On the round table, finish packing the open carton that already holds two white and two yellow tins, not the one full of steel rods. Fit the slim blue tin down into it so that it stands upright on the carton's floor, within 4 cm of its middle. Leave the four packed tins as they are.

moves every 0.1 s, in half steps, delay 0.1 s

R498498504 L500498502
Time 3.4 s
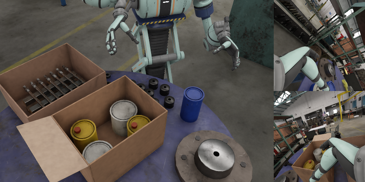C546 R491647463547562437425491435096t515488623i521606624m504606625r487607622e411609541 L608681486446516417418467547096t515512623i521394624m504394625r487393622e622729591

R498494504 L500494502
R498482504e513474485 L500482502e501482490
R498466504e514456483 L500466504e499464492
R498450504e513442485 L500452504e499452490
R498444504e515440487 L498446504e502450482
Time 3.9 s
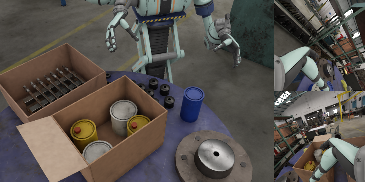C546 R491640463547562437424491435096t515488623i521606624m504606625r487607622e411603541 L608675486446516417418467547096t515512623i521394624m504394625r487393622e622723591

R498446504e515442487 L498446502e502452480
R498450502e513444485 L500452502e502454484
R498456502e514446483 L500458502e501456490
R498458504e514446483 L500458504e501456492
R497456506e514446483 L500456504e499456490
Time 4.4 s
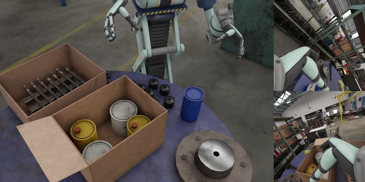C546 R491628463547562437424491435096t515488623i521606624m504606625r487607622e411591542 L608662485446516417418467547096t515512623i521394624m504394625r487393622e622711590

R498456504e514446483 L500456502e499454490
R498464504e514446479 L500464502e498456498
R498480504e514460479 L500480502e498470502
hold
hold
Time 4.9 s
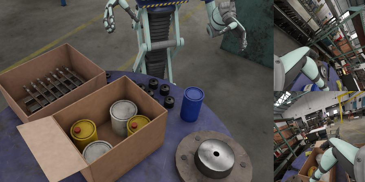C546 R491621463547562437424491435096t515488623i521606624m504606625r487607622e411583541 L608655486446516417418467547096t515512623i521394624m504394625r487393622e622702592

hold
hold
hold
Rt500499499i500502499
Rt500492497i500509496m500505498r500502499
Rt498485492i500517491m500513492r500510495
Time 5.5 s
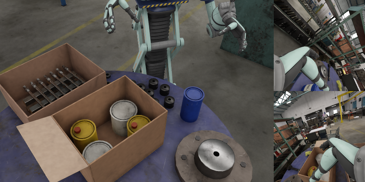C546 R491621463547562437424491435096t515488623i521606624m504607625r487607622e411583541 L608655485446516417418467547096t515512623i521394624m504394625r487393622e622703591

Rt499480487i500521485m500518487r500513492
Rt500484487i500514489m500518487r500520485
Rt500490491i500510490m500511491
Rt501495494m500506495r500510492
Rt501498498
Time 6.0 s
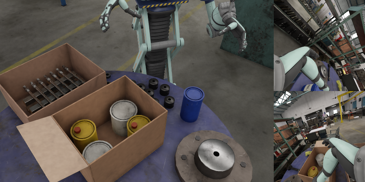C546 R491621463547562437424491435096t514464608i521628609m504629610r487629606e411583541 L608655485446516417418467547096t515512623i521394624m504394625r487393622e622703591

Rr500501499
hold
R496500502502502496500
R494504501505502492500
R490510503507504487500e505498490
R486514503512506479500e505500494
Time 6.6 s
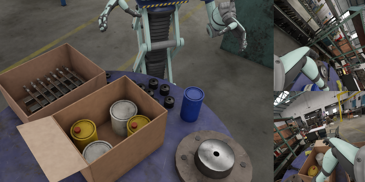C546 R491622463549562438424496436096t515463607i521630607m504630608r487631605e410585541 L608655485446516417418467547096t515512623i521394624m504394625r487393622e622703591

R486516503515508473500e500504496
R485522505519510468500e496508498
R485526505522512462500e494512499
R485526505524514456500e492516499
R487528507527516448500e490522501
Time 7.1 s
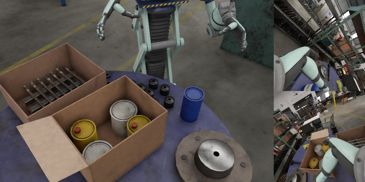C546 R488628463561555443422528445096t515463607i521630607m504630608r487631605e405592545 L608655485446516417418467547096t515512623i521394624m504394625r487393622e622703591

R491528509530518443500e490526501
R495526510534520435500e488534501
R499522510537520429500e488538503
R505518509537522425500e493520505
R511514507540522421500e501486510
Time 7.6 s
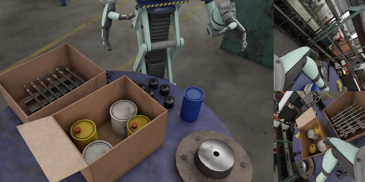C546 R491635464578527444454586478096t515463607i521630607m504630608r487631605e399608548 L608655485446516417418467547096t515512623i521394624m504394625r487393622e622703591

R518506504544522416500e499488506
R520498502547524412500e499528490 L500498504
R522494498551524410500e497574474
R523488490555522407500e500598462
R526484480560522403500
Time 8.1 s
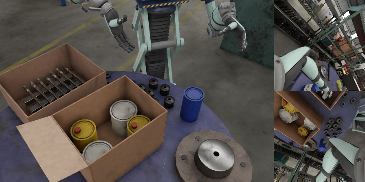C546 R498632459570491429534592522096t515463607i521630607m504630608r487631605e398611549 L608655486446516417418467547096t515512623i521394624m504394625r487393622e622703591

R529484475564520402500
R529484467566520400500e526648442
R530490461569518404500e540636438
R539494453575514409500e551612429
R547502448579510413500e560590423
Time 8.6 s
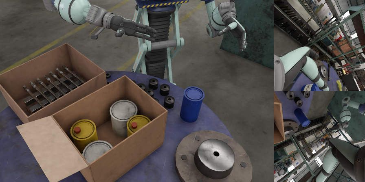C546 R505630448545490411588517543096t515463607i521630607m504630608r487631605e404639536 L608655485446516417418467547096t515512623i521394624m504394625r487393622e622703592

R555512447580508417500e564566422
R563524448583508426500
R571536451587506432500
R582544460588504438500
R591552469585504448500
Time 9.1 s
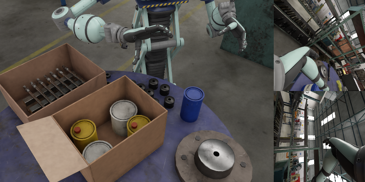C546 R523638434544529415571431513096t515463607i521630607m504630608r487631605e420651519 L608655485446516417418467547096t515512623i521394624m504394625r487393622e622703591

R601558478584504458500e588506422
R603560490579504469500
R602562502574506481500
R595562513565506492500e584478438
R588562521558506502500e584468442
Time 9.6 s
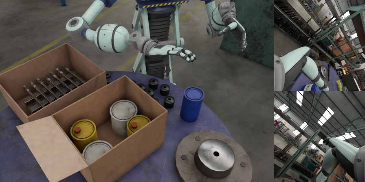C546 R550656431555566449546425453096t515463607i521630607m504630608r487631605e440650503 L608655485446516417418467547096t515512623i521394624m504394625r487393622e622703591

R578558526551504509500e579462449
R567552531543504516500e579458455
R557550534536504522500e578454459
R545546534530502525500e574450465
R533540533525502529500e567452472
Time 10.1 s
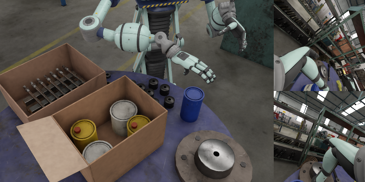C546 R569672438543587478550457425096t515463607i521630607m504630608r487631605e457639492 L608655485446516417418467547096t515512623i521394624m504394625r487393622e622703591

R523532532521500530500e562454478
R513528529517500530500e560454482
R506522525513500527500e551458487
R502518522510502525500e547462490
R498514520508502523500e547468492
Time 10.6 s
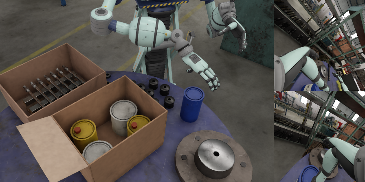C546 R572680445519598494557484419096t515463607i521630607m504630608r487631605e468626488 L608655485446516417418467547096t515512623i521394624m504394625r487393622e622703591

R494510518508500521500e541474494
R493506513506500519500e534480497
R493506513505500515500e534486497
R495502510503502512500
R495502508503502508500
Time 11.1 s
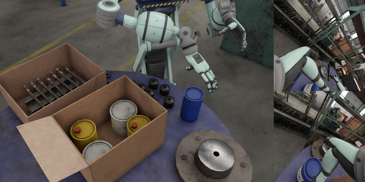C546 R570683449503600499557498418096t515463607i521630607m504630608r487631605e474619488 L608655485446516417418467547096t515512623i521394624m504394625r487393622e622703591

hold
hold
hold
hold
R499498506
R499498508
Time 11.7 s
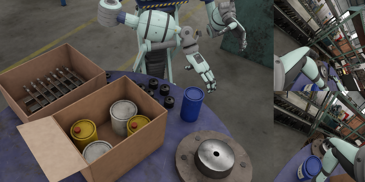C546 R570683449500600500557500418096t515463607i521630607m504630608r487631605e474619488 L608655485446516417418467547096t515512623i521394624m504394625r487393622e622703591

hold
hold
R498500504t500501500i500498502
R498510502t500504503i500494504m500496503r500496503
R496522500t500507506i500491507m500492506r500493506
R494536499t500510508i500489508m500490508r500490508
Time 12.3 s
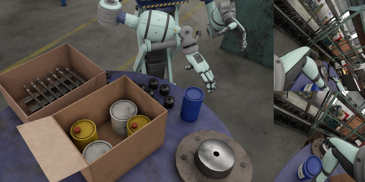C546 R569685449500600500557500418096t515467609i521624612m504627611r487627608e474620488 L608655485446516417418467547096t515512623i521394624m504394625r487393622e622703591

R492546497t500510508i500489508m500489509r500489509
R494552497t500508506i500495504m500489508r500489508e516532500
R496554498498498500500t500506503i500495503m500495503r500495503
R498550502t500504502i500496502m500496502r500496502
R498548504i500499500m500499500
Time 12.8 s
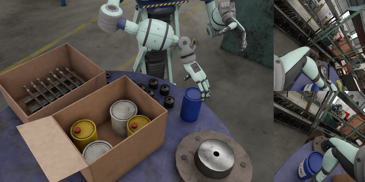C546 R568697448500600500557500418096t515479618i521614619m504614621r487615617e475627488 L608655485446516417418467547096t515512623i521394624m504394625r487393622e622703592

R500532504t500502501i500494503m500495502
R500520504t500495497i500500501m500500501
R500510504t500501500
Rt500508502i500497501m500499500
Rt500521506i500489503m500494501
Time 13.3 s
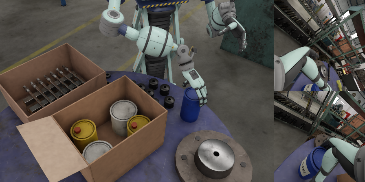C546 R568704448500600499557500418096t515480618i521612621m504612622r487613618e476631488 L608655485446516417418467547096t515512623i521394624m504394625r487393622e622703591

Rt500498500i500501500m500501500
Rt500495499i500503499m500501500r500498501
Rt500495500i500501501m500498502r500496503
Ri500494503
Rt500503502m500496502r500495502
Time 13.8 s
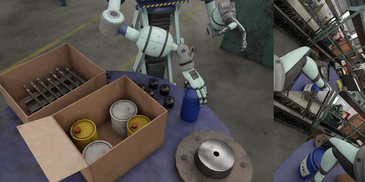C546 R568704448500600499557500418096t515485621i521609623m504609624r488610620e476631488 L608655485446516417418467547096t515512623i521394624m504394625r487393622e622703591

Rt500504502i500498501m500495501r500494501
Rt500505502i500501500r500495501
Rt500505501m500496500r500496500
Rt500499500m500495500r500495500
Rm500494500r500495500
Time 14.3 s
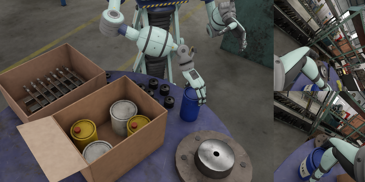C546 R568704448500600499557500418096t515488623i521606624m504602625r488602621e476631488 L608655486446516417418467547096t515512623i521394624m504394625r487393622e622703591

Rm500499500r500495500
Rt500520505i500491503m500497501r500498500
Rt500537505i500483504m500492501
Rt501542503i499480504m500489500
Rt501537502i499480504m500486500r500494501
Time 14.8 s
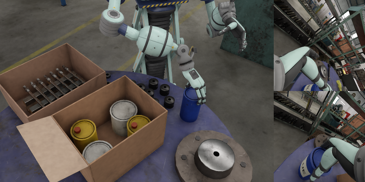C546 R568704448500600500557500418090t515497626i521603625m504602625r488599621e476631488 L608655486446516417418467547096t515512623i521394624m504394625r487393622e622703591

Ri499479504m501484500r500491501
Rt501533500i499478504m501483500
Rt501535500i499477504r501491501
Rt498516501i500496501m500492500r500496500
Rt498508498i501507497m501489499r500494500
Rt499508498r500492499
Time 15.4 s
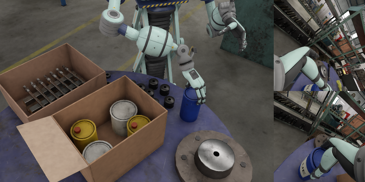C546 R568704448500600499557499418089t515497625i521602625m503600625r487597622e475631488 L608655486446516417418467547096t515512623i521394624m504394625r487393622e622703591

Rt500513498i501504498r501490500
Rt501518498i500502499r501490500
Rr501489501
Rt496515498m501488500r502488501
hold
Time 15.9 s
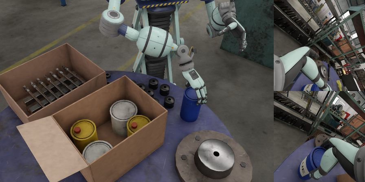C546 R568704448500600499557499418089t521500624i522608623m503601624r487596621e475631488 L608655485446516417418467547096t515512623i521394624m504394625r487393622e622703591

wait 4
R498494504
hold
hold
hold
R499484506
R497470506
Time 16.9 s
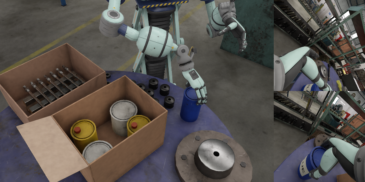C546 R568704448500600499557500418089t521500624i522608623m504601624r488596621e475631488 L608655485446516417418467547096t515512623i521394624m504394625r487393622e622703591

R498450504e510476497
R496434502e508466497
R490412499 Le501496488
R482400496
R471394489
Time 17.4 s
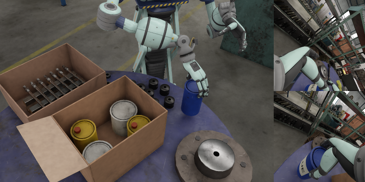C546 R566684446500600500557499418089t521500624i522608623m504601624r488596621e472620488 L608655485446516417418467547096t515512623i521394624m504394625r487393622e622702591

R461402488
R454400481
R450402479
R450402479e481466508
R450404479e485466509
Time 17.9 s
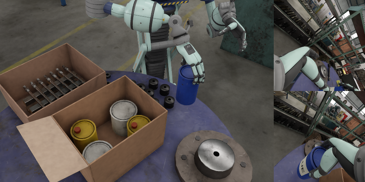C546 R554661441500600500557500418089t521500624i522608623m504601624r488596621e461609491 L608655485446516417418467547096t515512623i521394624m504394625r487393622e622703591

R446406477498500502500e485474509
R440410474e485478509
R432422471500498500500e483486508
R423432466500496500500e481492508
R415448462e479500508
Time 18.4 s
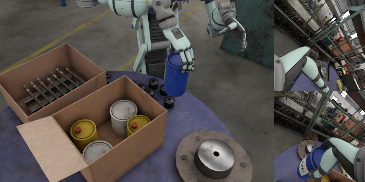C546 R538641432500600500559500419089t521500624i522608623m504601624r488596621e451602495 L608655485446516417418467547096t515512623i521394624m504394625r487393622e622703591

R409460459498498500500
R406476457500496502500
R404486457
R406492457500498500500
R404492457498498500500e498514498
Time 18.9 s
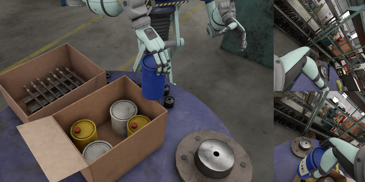C546 R513636420500600501561501421089t521500624i522608623m504601624r488596621e441605499 L608655485446516417418467547096t515512623i521394624m504394625r487393622e622703591

R404494457498496500500e507512495
R406492459e517514486
R406500459500496502500e526516484
R409508459e534514479
R423532466500496502500e534522481
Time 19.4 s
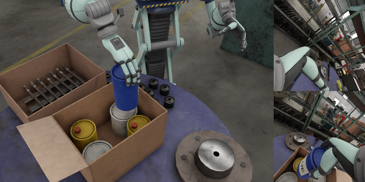C546 R486639406500600501564501423089t521500624i522608623m504601624r488596621e438608500 L608655485446516417418467547096t515512623i521394624m504394625r487393622e622703591

R436550476e532530479
R459560488498498500500e528532477
R478556498e526532480
R492540503e528524481
R497526506e530518483
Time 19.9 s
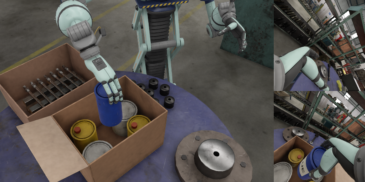C546 R477653402500600501565500424089t521500624i522608623m504601624r488596621e437615500 L608655485446516417418467547096t515512623i521394624m504394625r487393622e622703591

R501510508e532510481
Re534506479
R501490508500500500500
hold
hold
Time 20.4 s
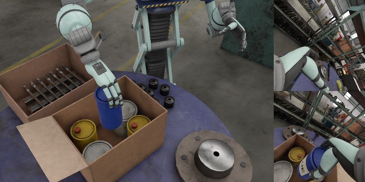C546 R477656403500600501565501424089t521500624i522608623m504601624r488596621e437616500 L608655485446516417418467547096t515512623i521394624m504394625r487393622e622703592

hold
hold
hold
hold
R503492508
hold
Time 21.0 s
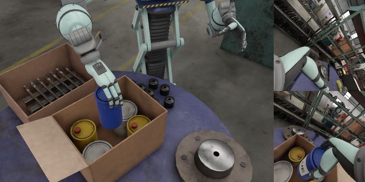C546 R478655403500600501565501424089t521500624i522608623m504601624r488596621e437616500 L608655485446516417418467547096t515512623i521394624m504394625r487393622e622703592

hold
hold
R495504508498500500500
R493518509496500500500
R491534511496500500500
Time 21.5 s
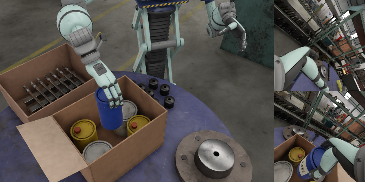C546 R477658403500600500565500424089t521500624i522608623m504601624r488596621e435617500 L608655485446516417418467547096t515512623i521394624m504394625r487393622e622703592

R493544511496500498500
R497558510
R499566506e528534485
R499572506e532536481
R499574506e534536481
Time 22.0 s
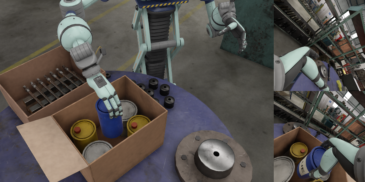C546 R476676403501600499565498424089t521500624i522608623m504601624r488596621e433625501 L608655485446516417418467547096t515512623i521394624m504394625r487393622e622703591

R501574508e536540481
R501572508e538542482
R501566508e540540482
R499558506e544538478
R501542506e542532482
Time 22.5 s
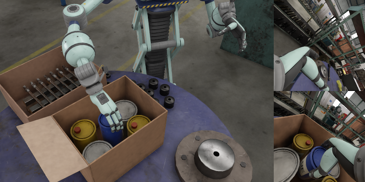C546 R476696403501600499565498424089t521500624i522608623m504601624r488596621e436634501 L608655485446516417418467547096t515512623i521394624m504394625r487393622e622703591

R501532508e542530478
R501518508e538522484
R499510508e538518480
Re536510479
hold
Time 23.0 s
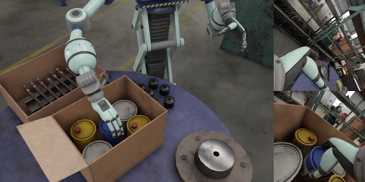C546 R476703403501600499565498424089t521500623i522608623m504601624r488597621e437637500 L608655485446516417418467547096t515512623i521394624m504394625r487393622e622703591

hold
hold
R501498506t497507499m501493500r500499500
R501496506t499500500m500499500r500500501
Rt500499500m500501500r500500501
Rt500499500i500501499r500499500
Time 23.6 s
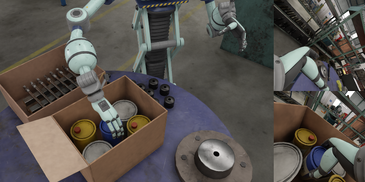C546 R476703403501600498565498424092t521498623i522608623m503603624r487599622e437637500 L608655485446516417418467547096t515512623i521394624m504394625r487393622e622703592

R499496508t500499500i500502499r500500499
Ri500503498m500501500r500501500
Rt500495500i500506497m500504500r500504500
Rt497490500i500509494m500508499r500511500
Rt496488498i499509494r500510499
Rt496492498i499505497m501502500r500505499
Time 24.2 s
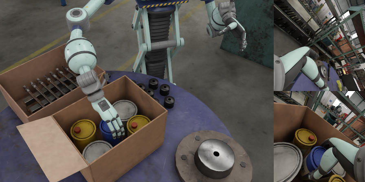C546 R476703403501600498565498424096t519490624i522616618m503609624r487607621e437637500 L608655485446516417418467547096t515512623i521394624m504394625r487393622e622703592

R500498504i499501500
Rt498500500m500498501
R499498506i500498502
Ri500497502
Ri500497502
